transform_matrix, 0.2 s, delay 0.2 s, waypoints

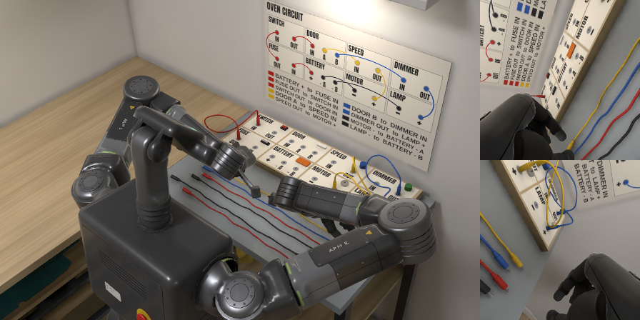R 443 -193 112, 1 -54 -84, 100 -1 2, 5, tips 15 32 124, 16 61 126, 7 44 74, -9 40 65, -21 39 60. L 436 182 113, 3 54 -84, -100 1 -2, 5, tips 16 -32 125, 16 -61 126, 6 -43 74, -10 -40 66, -21 -39 60. Base. Camera -402 -664 1186, 54 53 -65, 67 -74 -5
right matrix: 0.021 1.000 0.014 0.443 0.839 -0.010 -0.544 -0.193 -0.543 0.023 -0.839 0.112; gripper: 0.005; thumb: 0.015 0.032 0.124; index: 0.016 0.061 0.126; middle: 0.007 0.044 0.074; ring: -0.009 0.040 0.065; little: -0.021 0.039 0.060
left matrix: 0.000 -1.000 0.026 0.436 -0.844 0.014 0.536 0.182 -0.536 -0.022 -0.844 0.113; gripper: 0.005; thumb: 0.016 -0.032 0.125; index: 0.016 -0.061 0.126; middle: 0.006 -0.043 0.074; ring: -0.010 -0.040 0.066; little: -0.021 -0.039 0.060
base: 0.000 0.000 0.000

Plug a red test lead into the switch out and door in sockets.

right matrix: 0.028 1.000 0.008 0.418 0.738 -0.015 -0.675 -0.218 -0.674 0.024 -0.738 0.098; index: 0.015 0.061 0.126; little: -0.021 0.038 0.059
left matrix: 0.004 -0.999 0.033 0.422 -0.744 0.019 0.668 0.211 -0.668 -0.027 -0.744 0.097; index: 0.015 -0.062 0.125
